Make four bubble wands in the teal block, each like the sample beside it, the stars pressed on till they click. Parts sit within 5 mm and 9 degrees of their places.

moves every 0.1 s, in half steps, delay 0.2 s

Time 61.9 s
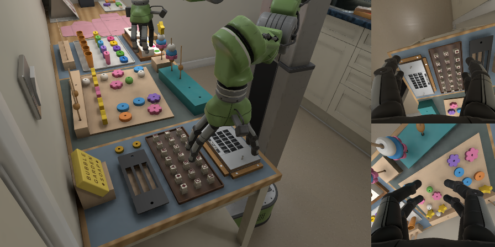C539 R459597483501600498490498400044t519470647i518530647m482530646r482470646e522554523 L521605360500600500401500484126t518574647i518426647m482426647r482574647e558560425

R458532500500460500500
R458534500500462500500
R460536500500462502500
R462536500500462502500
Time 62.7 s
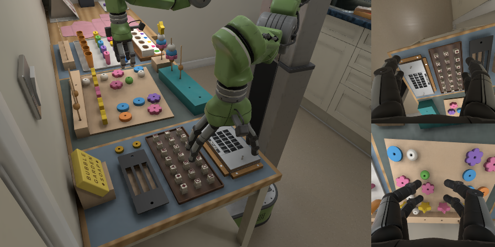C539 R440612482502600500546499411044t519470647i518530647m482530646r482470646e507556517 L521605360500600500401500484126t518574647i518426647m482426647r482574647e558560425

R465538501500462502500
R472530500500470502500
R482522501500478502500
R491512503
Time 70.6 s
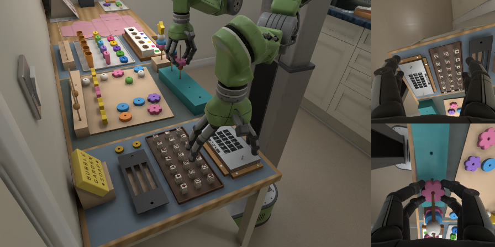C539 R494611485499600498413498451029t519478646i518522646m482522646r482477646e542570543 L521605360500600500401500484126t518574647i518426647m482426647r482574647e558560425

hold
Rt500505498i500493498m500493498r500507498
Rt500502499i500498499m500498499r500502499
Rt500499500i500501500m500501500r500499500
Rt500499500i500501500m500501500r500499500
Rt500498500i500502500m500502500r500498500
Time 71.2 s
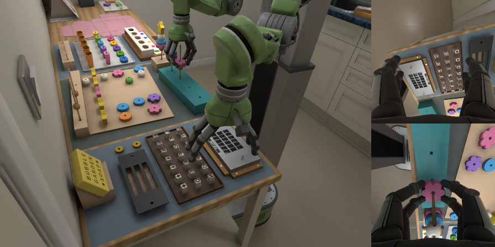C539 R494612485498600498413498451031t519477646i518524646m482524646r482476646e543571543 L521605360500600500401500484126t518574647i518426647m482426647r482574647e558560425

Rt500498500i500502500m500502500r500498500
Rt500494500i500505500m500506500r500495500
Rt500490500i500510500m500510500r500490500
Rr500492500
hold
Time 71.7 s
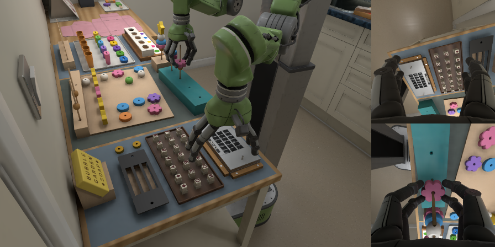C539 R494612485498600498413498451037t519473647i518526646m482527646r482473646e543571543 L521605360500600500401500484126t518574647i518426647m482426647r482574647e558560425

hold
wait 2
R502498502
R502492502
R500474502
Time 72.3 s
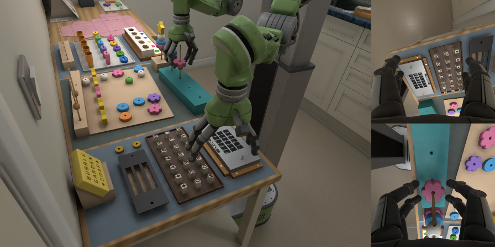C539 R494612485498600498413498451054t519465646i518535646m482535646r482465646e543571543 L521605360500600500401500484126t518574647i518426647m482426647r482574647e558560425

R500454502498500502500
R502426502497500504500
R502408502495500503500
R500410500495500503500
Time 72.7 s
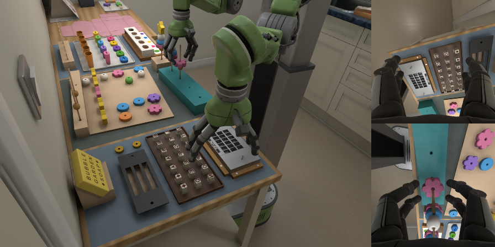C539 R494606485498600497413497451054t519465646i518535646m482535646r482465646e542569542 L521605360500600500401500484126t518574647i518426647m482426647r482574647e558560425

R496426497497498504500
R486456488500488500500
R471480475504478499500
R459500464507470497500
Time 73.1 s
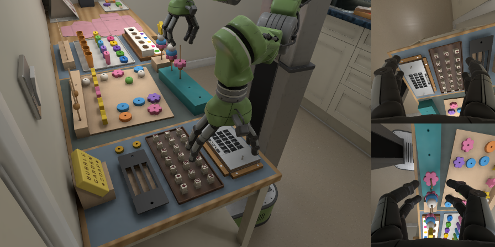C539 R493588485495600495413493450054t519465646i518535646m482535646r482465646e542559542 L521605360500600500401500484126t518574647i518426647m482426647r482574647e558560425

R452516458505464497500
R451530460503462496500
R455542463500460500500e465512462
R459550465498460502500e472516470 Le500498500
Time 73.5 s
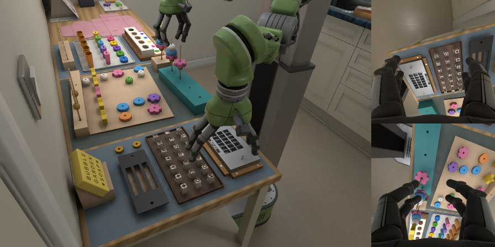C539 R486588478499600498425497433054t519465646i518535646m482535646r482465646e534554532 L521605360500600500401500484126t518574647i518426647m482426647r482574647e558560425

R461552466498460502500
R460554468498460502500
R460554468498460502500
R461554466498460502500
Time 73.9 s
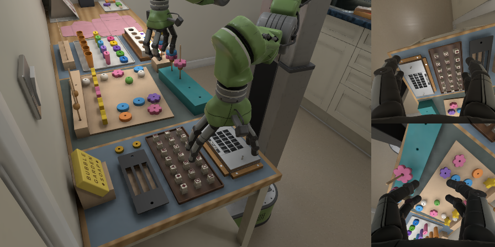C539 R476598470500600498448499415054t519465646i518535646m482535646r482465646e527557525 L521605360500600500401500484126t518574647i518426647m482426647r482574647e558560425

R461556466498460502500
R459556465498460502500
R461554466498460502500
R460552468498460502500
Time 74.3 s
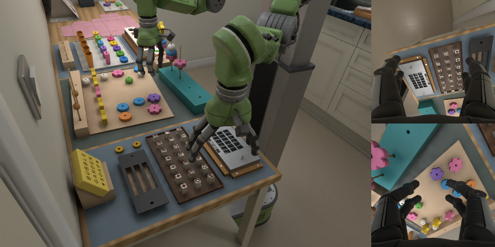C539 R467609463501600498475498403054t519465646i518535646m482535646r482465646e520561518 L521605360500600500401500484126t518574647i518426647m482426647r482574647e558560425

R464550470498462502500
R471540475498472502500
R482526483498480502500
R491512493
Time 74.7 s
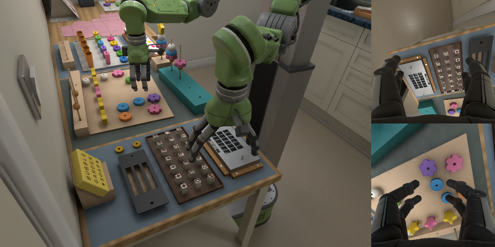C539 R459620456502600498504498400054t519465646i518535646m482535646r482465646e513563511 L521605360500600500401500484126t518574647i518426647m482426647r482574647e558560425

R498504500
hold
hold
hold
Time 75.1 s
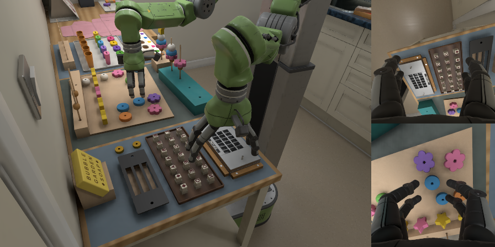C539 R456624453502600498513498401054t519465646i518535646m482535646r482465646e510564509 L521605360500600500401500484126t518574647i518426647m482426647r482574647e558560425

hold
R502516502t500505500i500495500m500495500r500505500
R502532502
R501542504t500505500i500495500m500495500
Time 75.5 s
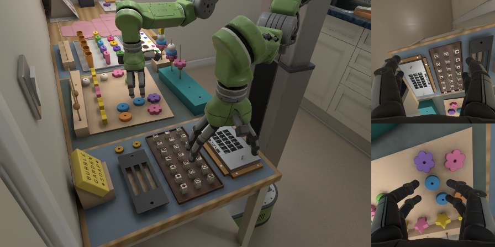C539 R456624453501600497512497401053t519465646i518535646m482535646r482465646e510564509 L521605360500600500401500484126t518574647i518426647m482426647r482574647e558560425

R501540504i500495499m500495499r500505499
R502534502i500499500m500499500r500501500
R502524502498500502500
hold
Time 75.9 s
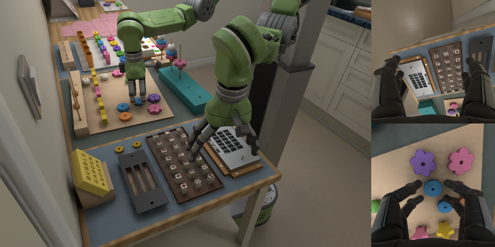C539 R456633453502600498512498401042t519471646i518529646m482528646r482471646e510566509 L521605360500600500401500484126t518574647i518426647m482426647r482574647e558560425

R502502502
hold
hold
hold
hold
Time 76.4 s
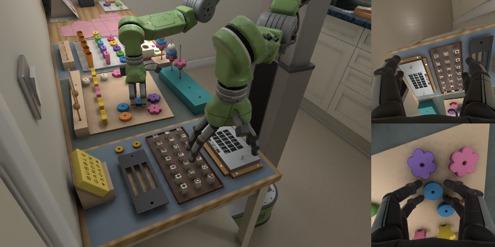C539 R456635453501600497512497401042t519471646i518529646m482529646r482471646e511567509 L521605360500600500401500484126t518574647i518426647m482426647r482574647e558560425

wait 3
Rt500505500i500496500m500496500r500504500
R500500502
Rt500505500i500495500m500496500r500504500
Rt500505500i500496500m500496500r500504500
Rt500505500i500496500m500496500r500504500
Rt500505500i500496500m500496500r500504500
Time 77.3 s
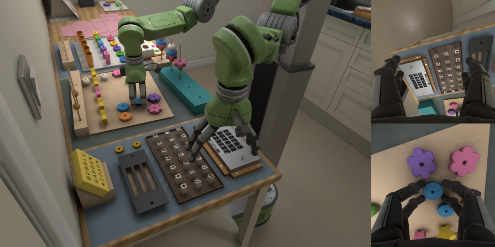C539 R456636453501600497512497401032t519477646i518525646m482525646r482475646e511567509 L521605360500600500401500484126t518574647i518426647m482426647r482574647e558560425

Rt499500500i500496500m500499500r500504500
Rt500499500i500501500m500501500r500504500
Rt500505499i500495499m500494499r500505499
R502496502t500512496i500486495m500485495r500513495
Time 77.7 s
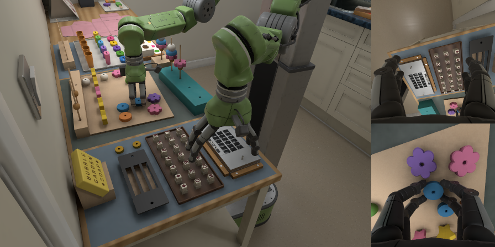C539 R456636453501600497512497401027t518479647i518522647m482523647r482478647e511567509 L521605360500600500401500484126t518574647i518426647m482426647r482574647e558560425

R501478504t500513496i500482494m500482494r500516494
R503456507500502500500t500511496i500484494
R516442515500514500500m500483494
R529436525500528500500t500511496i500484495m500482494r500517494
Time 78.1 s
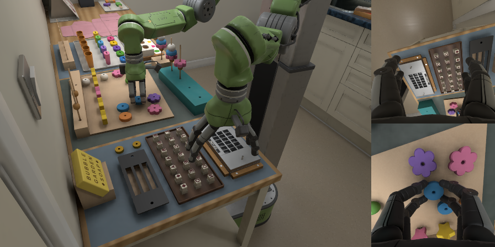C539 R456633453501600497512497401021t519483646i518520646m482522646r482480646e511567509 L521605360500600500401500484126t518574647i518426647m482426647r482574647e558560425

R536434532500536500500t499512495i500483494m500479493r500519493
R539434534500538498500t499514494i500480492m500477491r500521491
R541436535500540498500r500522491
R539436534500540498500
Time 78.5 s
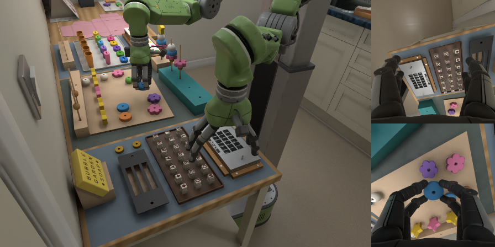C539 R462619458500600496492496400020t519483646i518519646m482521646r482480646e516565514 L521605360500600500401500484126t518574647i518426647m482426647r482574647e558560425

R539436534502540498500
R539434534502538498500
R541434535500538498500
R541436536500540500500
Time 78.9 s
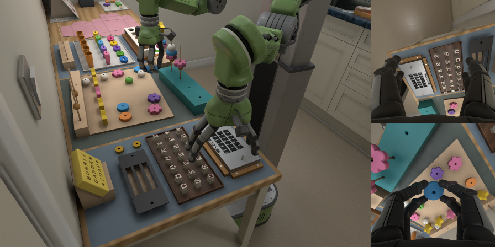C539 R470605465499600496464496407019t519483646i518518646m482522646r482481646e522563520 L521605360500600500401500484126t518574647i518426647m482426647r482574647e558560425

R543440537500540500500e530464531
R543446537502540498500e531462533
R546460541502540498500e533472535
R550474544500540498500
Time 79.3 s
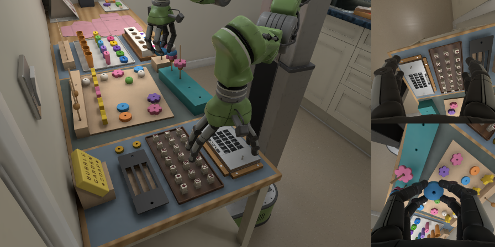C539 R478592473498600496439495421019t519483646i518518646m482522646r482481646e529557527 L521605360500600500401500484126t518574647i518426647m482426647r482574647e558560425

R552486546500538498500
R552498546502536498500
R543506537502528498500m500476490
R531508525502518498500
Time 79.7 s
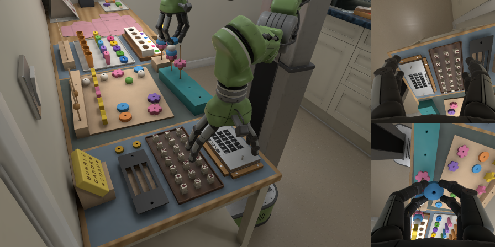C539 R489587482497600497419496441019t519483646i518518646m482522646r482481646e537554535 L521605360500600500401500484126t518574647i518426647m482426647r482574647e558559425

R514504512
hold
R500500500500500498500
hold
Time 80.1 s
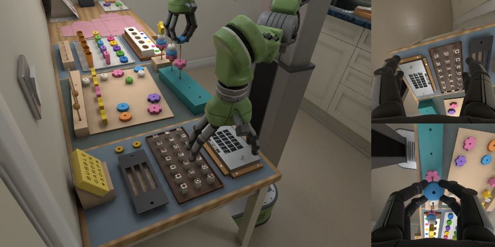C539 R494588486497600498413497451019t519483646i518518646m482521646r482480646e541555541 L521605360500600500401500484126t518574647i518426647m482426647r482574647e558559425

R502502502
R504504503
R504506501500502500500e502498502
R502506500
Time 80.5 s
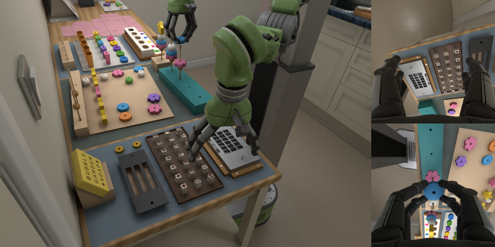C539 R494588486498600498413497451019t519483646i518518646m482521646r482480646e541555541 L521605360500600500401500484126t518574647i518426647m482426647r482574647e558559425

R502508500
R500512500
R500514500
R502520502
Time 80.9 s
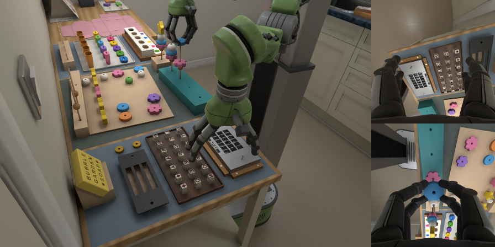C539 R494590486498600498413498451019t519483646i518518646m482521646r482480646e542555542 L521605360500600500401500484126t518574647i518426647m482426647r482574647e558559425

R502528502
R502538500
R502546500
R502550502
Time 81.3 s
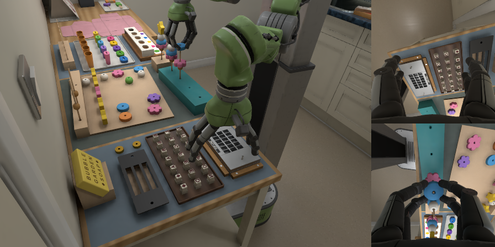C539 R494595486498600498413498451019t519483646i518518646m482521646r482480646e542559542 L521605360500600500401500484126t518574647i518426647m482426647r482574647e558559425

R502548502
R502538500
R502524500
R502510502
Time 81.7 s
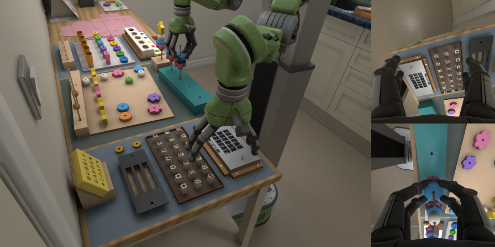C539 R494606485498600498413498451019t519483646i518518646m482521646r482480646e543565543 L521605360500600500401500484126t518574647i518426647m482426647r482574647e558559425

Ri501482493m501476490r501520492
hold
hold
R502502502t500507498i500491497m500488496r500511497
R502500502t500501500i500499500m500500501r500501500
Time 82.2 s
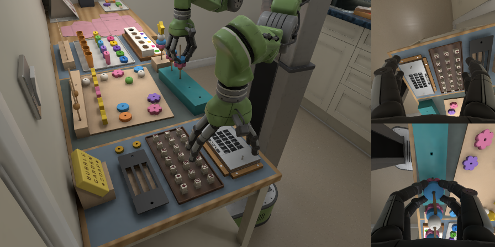C539 R494607485498600498413497451019t519483646i518518645m482521646r482480646e543567543 L521605360500600500401500484126t518574647i518426647m482426647r482574647e558559425

R502498502t500499500i500501500m500501500r500499500
Rt500499500i500501500m500501500r500499500
R502498502t500498500i500501500m500501500r500498500
R502494502t500497500i500502500m500502500r500498500
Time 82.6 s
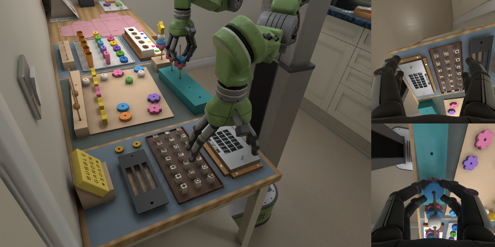C539 R494607485498600498413497451023t519482646i518520646m482524647r482478646e543567543 L521605360500600500401500484126t518574647i518426647m482426647r482574647e558559425

R502476502t499489500i500509500m500509500r500491500
R502454502498500502500t499487500i500514500m500512499r500489500
R500430502497500504500i500510501m500508500
R500416502497500504500t500495500m500503500
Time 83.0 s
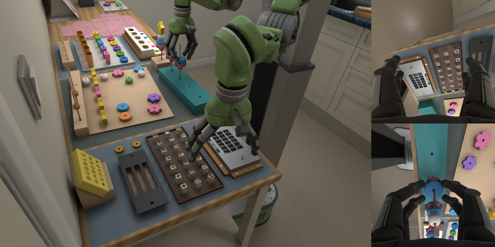C539 R494604485498600498413497451036t519474647i518526646m482529647r482473646e543566543 L521605360500600500401500484126t518574647i518426647m482426647r482574647e558559425

R496426501498500502500
R488448502
R468472499500502500500
R446492498502504498500
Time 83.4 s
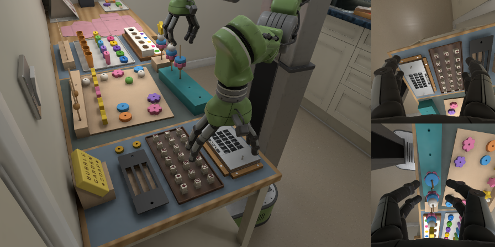C539 R494588486496600496413494451051t518467646i518534647m482534647r482466646e542558542 L521605360500600500401500484126t518574647i518426647m482426647r482574647e558559425

R421508498502506498500
R405520502502506498500e453500448
R405536510502506498500e454508457
R418552522502506500500e464516472
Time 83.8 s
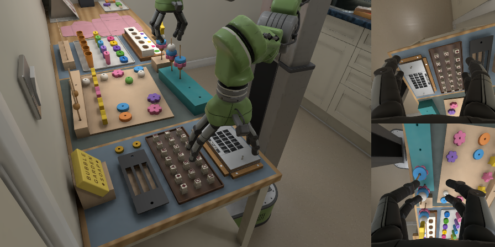C539 R480588485498600497411497454051t518466646i518534647m482534647r482466646e537554535 L521605360500600500401500484126t518574647i518426647m482426647r482574647e558559425

R434570537500506500500
R446580549500506502500
R454588554500506502500
R456590552500506502500
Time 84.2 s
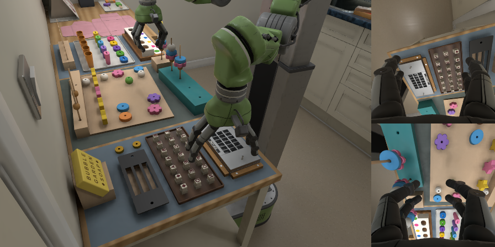C539 R464600490500600498409499458051t518466646i518534647m482534647r482466646e529557528 L521605360500600500401500484126t518574647i518426647m482426647r482574647e558560425

R461584547500506502500
R465572541
R475550529499504504500
R487530518
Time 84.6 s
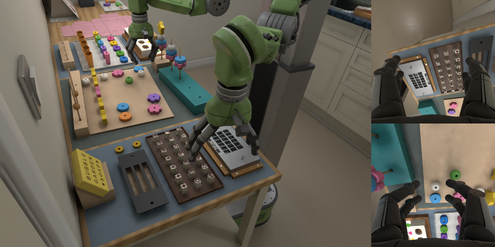C539 R455618501500600498408499462051t518466646i518534647m482534647r482466646e527566527 L521605360500600500401500484126t518574647i518426647m482426647r482574647e558560425

R497514510
hold
hold
hold
